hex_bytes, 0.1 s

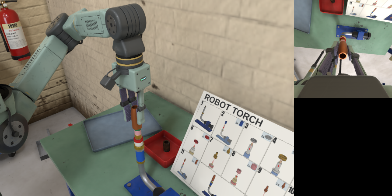R -55 382 555, 0 100 0, 70 -1 -71, 25. Base. Camera 673, -3 51 86, 100 7 0

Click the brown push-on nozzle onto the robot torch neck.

80180083C800800800DF3800800800
